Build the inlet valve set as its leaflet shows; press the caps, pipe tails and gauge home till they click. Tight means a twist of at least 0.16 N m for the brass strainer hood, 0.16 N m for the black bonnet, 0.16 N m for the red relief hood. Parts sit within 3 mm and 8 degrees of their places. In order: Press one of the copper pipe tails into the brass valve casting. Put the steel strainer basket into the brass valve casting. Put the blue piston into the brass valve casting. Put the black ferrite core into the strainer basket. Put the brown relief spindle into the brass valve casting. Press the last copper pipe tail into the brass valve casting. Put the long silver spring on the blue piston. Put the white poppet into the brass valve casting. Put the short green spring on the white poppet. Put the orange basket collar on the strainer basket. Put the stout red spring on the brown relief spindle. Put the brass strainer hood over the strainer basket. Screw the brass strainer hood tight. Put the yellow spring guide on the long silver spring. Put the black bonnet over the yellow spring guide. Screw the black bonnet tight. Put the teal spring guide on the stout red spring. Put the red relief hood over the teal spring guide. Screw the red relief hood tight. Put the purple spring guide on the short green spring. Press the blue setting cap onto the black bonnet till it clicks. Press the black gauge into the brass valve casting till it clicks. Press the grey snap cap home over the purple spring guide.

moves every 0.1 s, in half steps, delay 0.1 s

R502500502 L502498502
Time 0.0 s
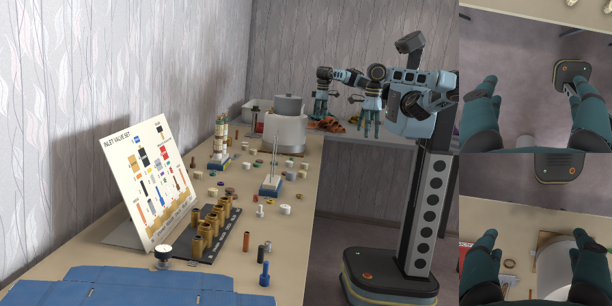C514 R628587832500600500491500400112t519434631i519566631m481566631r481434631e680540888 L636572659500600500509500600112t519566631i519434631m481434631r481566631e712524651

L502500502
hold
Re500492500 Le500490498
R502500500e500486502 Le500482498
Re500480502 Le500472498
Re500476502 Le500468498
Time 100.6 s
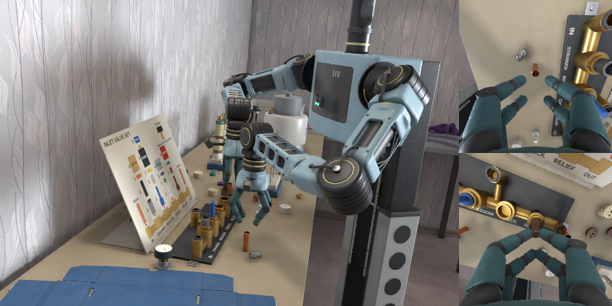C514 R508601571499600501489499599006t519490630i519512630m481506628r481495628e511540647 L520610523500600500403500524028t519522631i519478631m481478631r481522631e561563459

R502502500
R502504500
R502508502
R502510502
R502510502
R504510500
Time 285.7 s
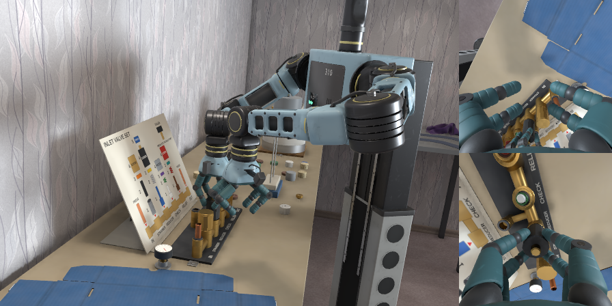C514 R495606537500600500573500432016t520485629i519517630m481516630r481485630e508561612 L511595491500600500409500458036t519526611i519474611m481474610r481526610e563526436

R502496502500562500500
hold
hold
hold
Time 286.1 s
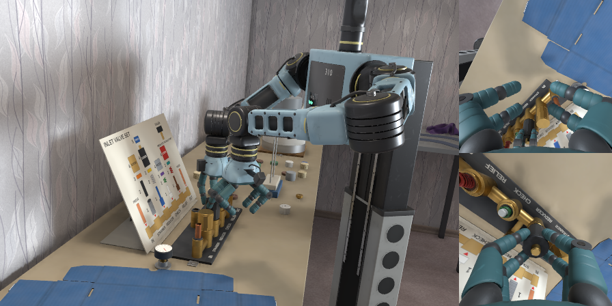C514 R495606537500600500544500410016t520485629i519517630m481516630r481485630e509563612 L511595491500600500409500458036t519526611i519474611m481474610r481526610e563526436

hold
R504496502500498500500t499513495i501477490m501477489r501523489
R504496502500496500500t500505498i500492497m500492497r500508497
Rt500499500i500501500m500501500r500499500
R504498502500494500500t500497500i500503500m500503500r500497500
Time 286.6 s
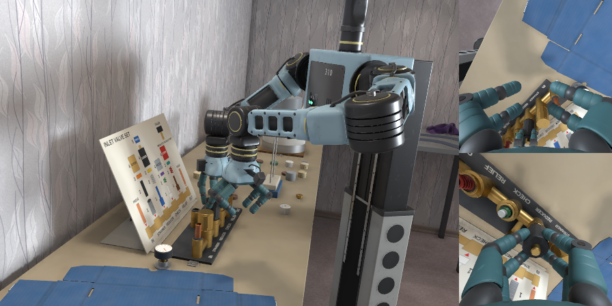C514 R495606537500600500545500411018t520484630i519518630m481517630r481483630e509562612 L511595491500600500409500458036t519526611i519474611m481474610r481526610e563526436

R504498504500494500500t500495500i500505500m500505500r500496500
R504498504500486500500t499491500i500508500m500509500r500491500
R502498504500450500500t499491501i500508500m500510500r500490500
R502498502500408500500t499494501i500505500m500507500r500491500
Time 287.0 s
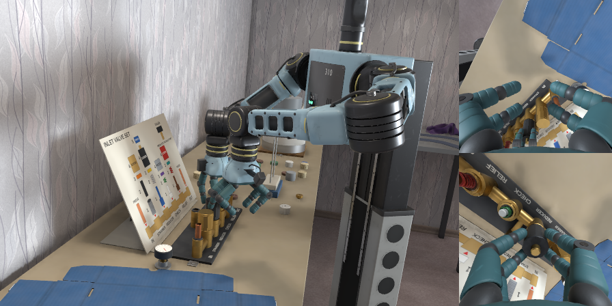C514 R495606537500600500549500413031t519477630i519524630m481524631r481477630e509562612 L511595491500600500409500458036t519526611i519474611m481474610r481526610e563526436

R500500502500376500500m500502501r500497501
R500500502500358498500i500500501
R502500502500352498500m500499500
R502498502500348498500r500501500
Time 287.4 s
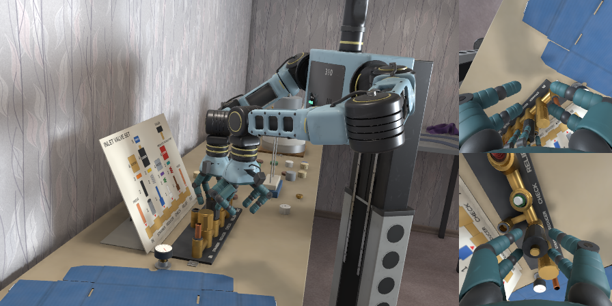C514 R495606537500600500592500460038t519473631i519527631m481528631r481472631e505557613 L511595491500600500409500458036t519526611i519474611m481474610r481526610e563526436

R502498502500348500500
R500498502500348500500
R500498502498348500500
R502498502498348500500
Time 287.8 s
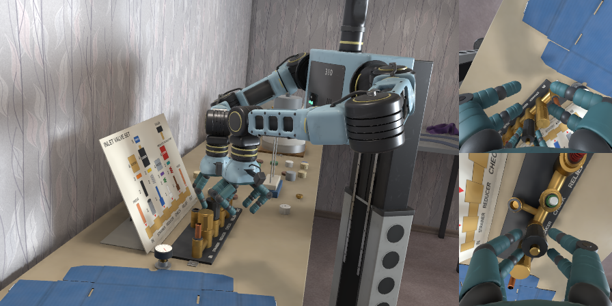C514 R495606537500600500592500540038t519473631i519527631m481527631r481473631e501551613 L511595491500600500409500458036t519526611i519474611m481474610r481526610e563526436

R502498502498348500500e486474502
R502500502500348500500
R502500504500348500500
R500500502500348500500
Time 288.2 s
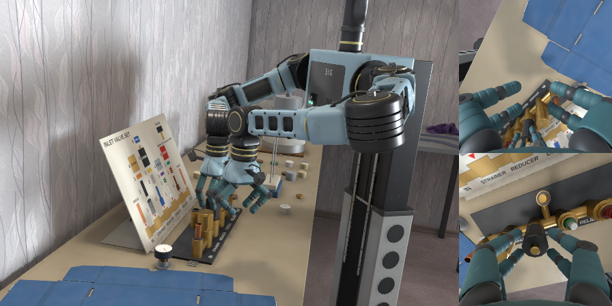C514 R495606537500600500534500594038t519473631i519527631m481527631r481473631e499547614 L511595491500600500409500458036t519526611i519474611m481474610r481526610e563526436

R502498502500348500500
R500498502498348500500
R502498502500348500500
R502498502500348500500
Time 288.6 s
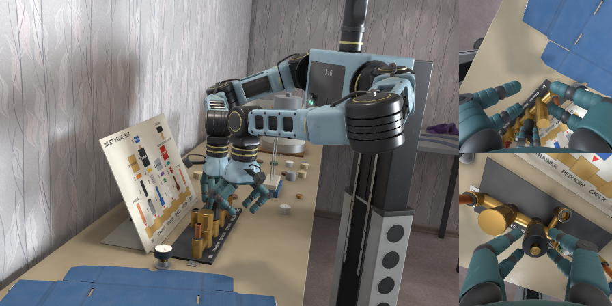C514 R495606537500600500454500589038t519473631i519527631m481527631r481473631e497542613 L511595491500600500409500458036t519526611i519474611m481474610r481526610e563526436

R502498502500348500500
R502500502500348500500
R502500502500348498500
R500498502498348498500
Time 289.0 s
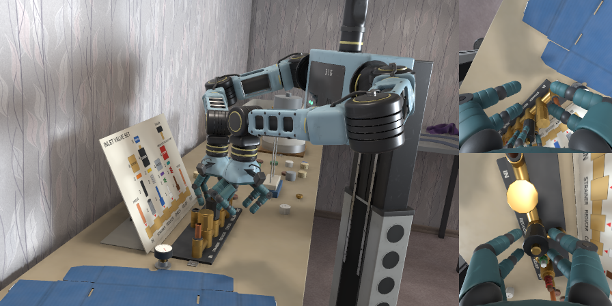C514 R495606537500600500404500527038t519473631i519527631m481527631r481473631e496538613 L511595491500600500409500458036t519526611i519474611m481474610r481526610e563526436

R500498502500348498500
R500498502498348500500
R502500502500348500500
R502498502500356500500
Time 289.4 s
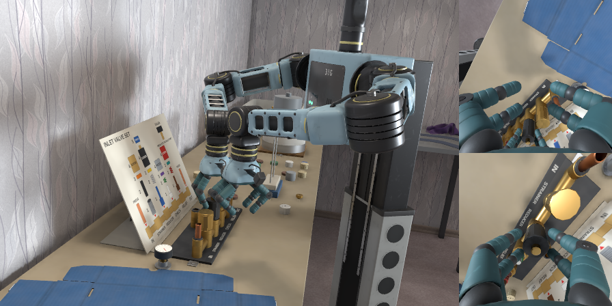C514 R495606537500600500415500448038t519473631i519527631m481527631r481473631e495535612 L511595491500600500409500458036t519526611i519474611m481474610r481526610e563526436

R502498502500394500500
R502498502500438500500
hold
R502500502500490500500
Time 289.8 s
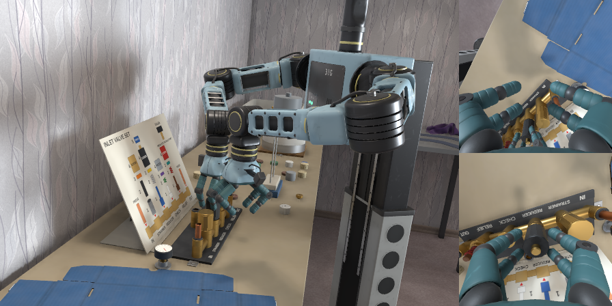C514 R495605537500600500454500411038t519473631i519527631m481527631r481473631e494533612 L511595491500600500409500458036t519526611i519474611m481474610r481526610e563526436

hold
hold
hold
R500498502500502500500t500505500i500494500m500495500r500506500
R500498502500504500500t500511500m500490500r500511500
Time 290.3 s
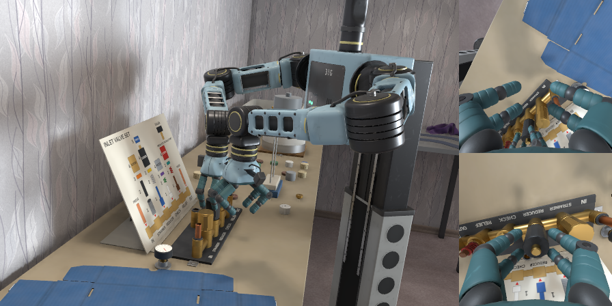C514 R495606537500600500457500410038t519473631i519527631m481527631r481473631e494533612 L511595491500600500409500458036t519526611i519474611m481474610r481526610e563526436

R500498502500506500500t500510500r500507500
R502500502500512500500t500504500i500494500m500496500r500505500
R502500502500546500500i500498500
R502500502500586500500t500513494i500478491m500479491r500521491
